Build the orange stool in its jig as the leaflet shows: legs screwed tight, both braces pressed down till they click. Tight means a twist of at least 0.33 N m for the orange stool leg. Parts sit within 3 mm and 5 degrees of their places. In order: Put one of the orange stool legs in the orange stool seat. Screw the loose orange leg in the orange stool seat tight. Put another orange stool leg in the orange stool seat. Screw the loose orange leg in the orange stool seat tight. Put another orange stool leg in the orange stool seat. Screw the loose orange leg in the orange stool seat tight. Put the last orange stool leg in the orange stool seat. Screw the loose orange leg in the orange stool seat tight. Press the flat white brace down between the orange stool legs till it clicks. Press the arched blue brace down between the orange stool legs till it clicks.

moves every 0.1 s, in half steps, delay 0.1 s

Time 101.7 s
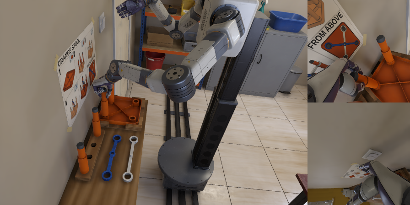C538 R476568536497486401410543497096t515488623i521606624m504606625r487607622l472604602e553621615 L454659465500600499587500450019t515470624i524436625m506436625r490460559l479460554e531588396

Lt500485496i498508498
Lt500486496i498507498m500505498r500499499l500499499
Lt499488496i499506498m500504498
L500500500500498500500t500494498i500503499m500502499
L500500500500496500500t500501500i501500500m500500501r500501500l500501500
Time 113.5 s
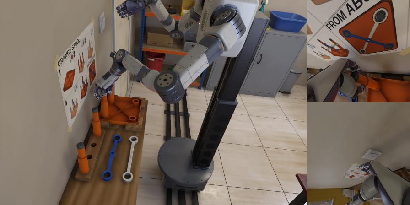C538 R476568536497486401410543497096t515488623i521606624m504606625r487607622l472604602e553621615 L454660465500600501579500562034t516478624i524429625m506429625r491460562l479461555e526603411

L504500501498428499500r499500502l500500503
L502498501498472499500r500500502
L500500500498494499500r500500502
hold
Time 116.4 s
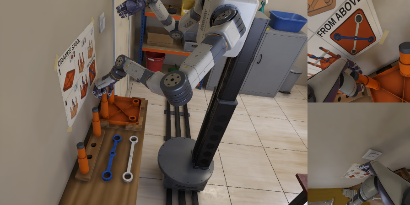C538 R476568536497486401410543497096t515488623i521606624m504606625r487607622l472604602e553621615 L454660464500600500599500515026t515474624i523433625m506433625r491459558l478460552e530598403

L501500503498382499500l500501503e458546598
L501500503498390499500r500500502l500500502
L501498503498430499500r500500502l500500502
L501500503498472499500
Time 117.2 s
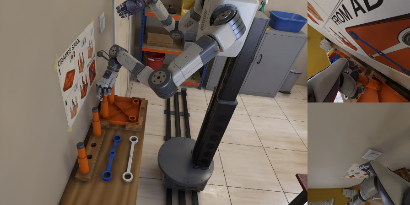C538 R476568536497486401410543497096t515488623i521606624m504606625r487607622l472604602e553621615 L454660464500600500546500589034t515478624i523429625m507429625r490460564l478461558e521609425

L497500501500502500500
L500500500t500496500i500504500
L501500498500504500500t500497500i500499500m500504500
Lt500497500
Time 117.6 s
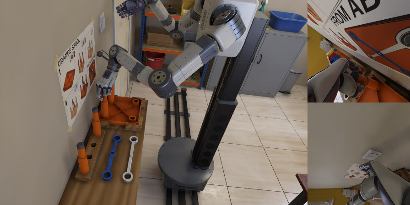C538 R476568536497486401410543497096t515488623i521606624m504606625r487607622l472604602e553621615 L454660465500600500547500588025t515474624i524435625m506432625r490460566l479461560e521608425

L500500500500502500500t500497500m500504500
L500500500500526500500t500495499i500503500m500501500r500500499
L498500499500570500500t501483495i499509498m499506497r500500497l500500498e520476435
L499502497500602500500t502479493i499511497m499509496
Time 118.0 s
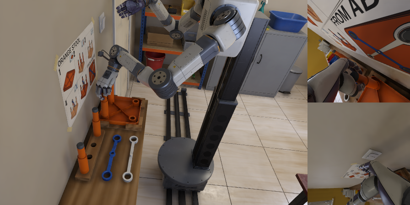C538 R476568536497486401410543497096t515488623i521606624m504606625r487607622l472604602e553621615 L454660465500600500554500584022t516472624i524434625m506435625r490460566l479461560e522608423

L501500498502614501500t501480493r500500497l501500497
L501500498502618501500t501479493r500500497e538448412
L498502499500618500500t501477492i498511496m500509496r500500497l501499497
L498500499502592501500r500500497
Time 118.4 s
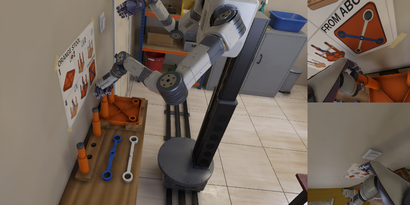C538 R476568536497486401410543497096t515488623i521606624m504606625r487607622l472604602e553621615 L454660465500600500594500534019t517470624i524436625m505437624r490460563l479461557e529600405

L498500499502546501500t500478492r500500497l500500498
L498500499502514501500t500479493i498510497m500508497r500499497l500500498
Lt499483495i499508498m500506498l500500498
Lt499488496i499506498m501504498r500499498l500499498
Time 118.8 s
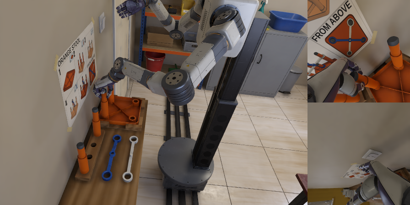C538 R476568536497486401410543497096t515488623i521606624m504606625r487607622l472604602e553621615 L454660465500600500598500482018t516470624i524436625m505437624r490460559l479460554e531594398

Lt499491498i499505499m500503499
L498500499500498500500t500497499i500502499m500501499r500500501l500500501
L498500499500488500500t500501500i500499500m499499500
L500500500500456500500t500502500i500497500m500497500
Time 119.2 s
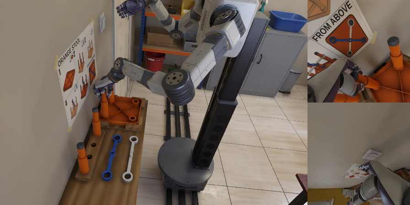C538 R476568536497486401410543497096t515488623i521606624m504606625r487607622l472604602e553621615 L454660465500600500598500483020t516471624i524436625m506436624r490459557l478459552e532594398

L500500500500422500500t500504500i500495500m500495500e482534540
L499500502500404500500t500505500i500494500m500495501r500500502l500500502
L499500504500400500500t499505500i500496500m501496501r500500504
L501500503498400499500t499502500e464540581
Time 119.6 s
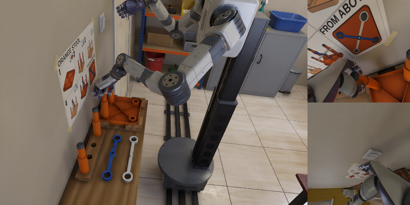C538 R476568536497486401410543497096t515488623i521606624m504606625r487607622l472604602e553621615 L454660464500600501596500528029t516475624i524431625m505431624r490459559l478460554e529600405

L501500503498408499500r500500504l500500502
L501498503497440501500r500500502
L502500501498474499500r500500502l500500502
Lr500500502l500500502
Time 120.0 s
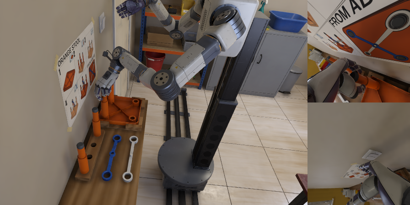C538 R476568536497486401410543497096t515488623i521606624m504606625r487607622l472604602e553621615 L454660465499600500563500578033t515478624i524429625m506429625r490460564l478460557e523607419

hold
Ll501501502
L499500502500502500500t500490500i500511500m500510500
Lt500493499i500503500m500503499l501501500
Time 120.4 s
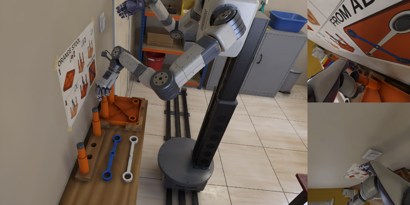C538 R476568536497486401410543497096t515488623i521606624m504606625r487607622l472604602e553621615 L454660464500600500561500580033t515478624i524429625m506429625r490460566l478460558e523607420

L500500500500502500500t500498500i500502500m500503500l500501500
L501500498500502500500t500498500i500502500m500502500
L501500498500504500500t501485496i499509498m499509498r500500498l500499499
Lt503473491i498515496m499514495r500500497l501500497
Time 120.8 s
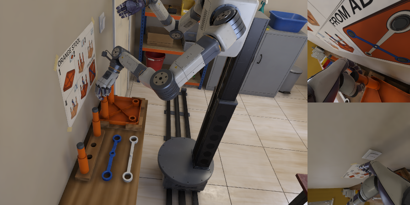C538 R476568536497486401410543497096t515488623i521606624m504606625r487607622l472604602e553621615 L454660465500600500562500579024t515473624i524433625m506434625r490460566l479462559e523607420

L500502500500522500500t503468487i498516494m499515493l501499497
L498502499500560500500r500500497
L498502499500588500500t503469487i497516494m500515493r500500497l500500498e527464427
L501504498500598500500i497515495m500514494l500500498
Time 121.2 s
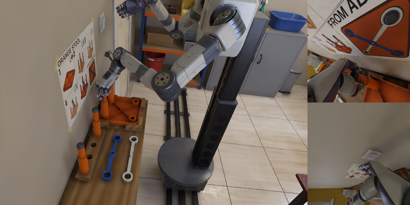C538 R476568536497486401410543497096t515488623i521606624m504606625r487607622l472604602e553621615 L454660465500600500571500571018t515470624i524437625m505437625r491460563l479461557e525605415

L498504499500600500500t501471488r500500497l500500498
L497506501501600498500t497472489m500511495l500499498
L499506504502580501500t494473490r499500497l500499498e514460458
L499506504502542501500t491474490m501508496r499499498l500499498
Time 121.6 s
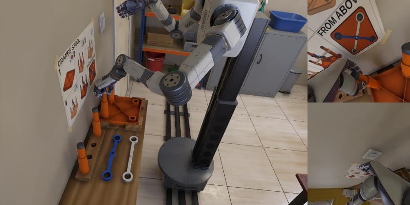C538 R476568536497486401410543497096t515488623i521606624m504606625r487607622l472604602e553621615 L454660464500600499599500510017t523470624i523435625m505440624r491460560l479460554e531597401

L499506504502514501500t488475490i499515495m501507497l500499498
Lt487476491r500499499
L501506504t486476491i499514496m500506497r500499499l500499499
L501506504501506498500t487473489i499516495m500508496
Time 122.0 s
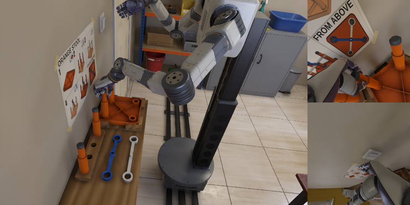C538 R476568536497486401410543497096t515488623i521606624m504606625r487607622l472604602e553621615 L454660464499600500599501483017t524470624i523435625m506440624r490459557l478459552e531593398

L501506504501534498500t487470487i499517494m500509495r500499499e497478490
L499506502501564498500i499518494m500510496r500499499
L499506502501572498500t485470487
L499506502500548500500t482471487m501509496
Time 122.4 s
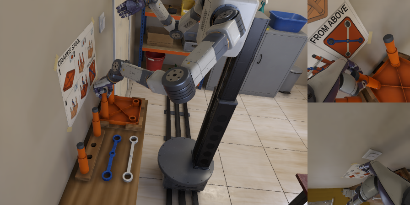C538 R476568536497486401410543497096t515488623i521606624m504606625r487607622l472604602e553621615 L454660464500600499593500463015t526468623i524435625m505441624r490458556l478458551e531589396

hold
hold
hold
Lt482473488r500499500
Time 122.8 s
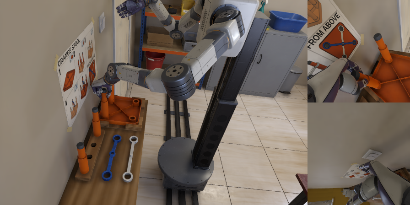C538 R476568536497486401410543497096t515488623i521606624m504606625r487607622l472604602e553621615 L454660464499600499584500446013t529467623i524435626m505443624r490458556l478458551e530587396

L501504504503502499500t492487496i499509498m501503499
L502504505501494498500t500501500i500499500m500499500r500501500
L504504508501464498500t499503500i500498500m500497500r500501500e511538510
L504504506501432498500t498504500i500496500m499495500e520568522
L502502505501406498500t494508501i500492500m500488501r500501502l500501502
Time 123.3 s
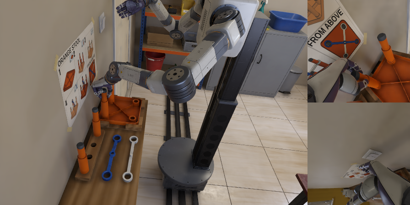C538 R476568536497486401410543497096t515488623i521606624m504606625r487607622l472604602e553621615 L454660464500600499592500461017t530470623i524433626m505442623r490458556l478458551e531589396

L501500504500392500500t490508502i500495500m501486502r500501504l501502503
L497498503499386502500t489506501i499499499m502489501l501502506
L497498501499384502500t492502501i499501500m501496501r500501506l500501504e465554583
L500498500497408501500t495500500m501501500
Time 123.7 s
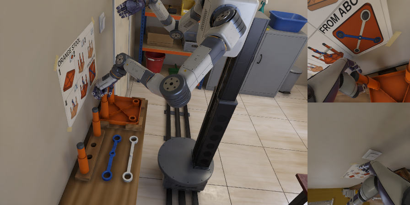C538 R476568536497486401410543497096t515488623i521606624m504606625r487607622l472604602e553621615 L454660464500600500597500525034t521477624i524428625m506428625r490459560l479460554e531603406

L502498501497450501500t497500500r500500504l500500502
Lr500500502
Lr500500502
Ll501500501
